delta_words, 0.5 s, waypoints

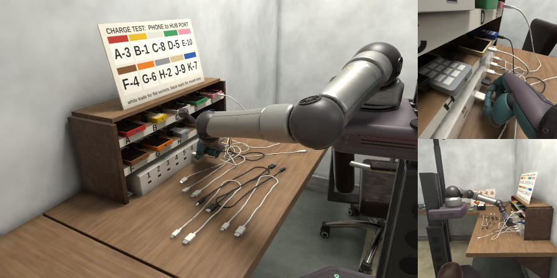R -53 459 983, -42 87 25, 51 0 86, 0, tips 17 39 105, 20 49 106, 7 45 63, -10 43 56, -22 42 51. Base. Camera 479, -2 37 93, 100 5 0

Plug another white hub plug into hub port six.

R left 1 down 1 away 1 tipaway 0 open 1t503520487i504482486m500499501r500500500l501499501 B500500500
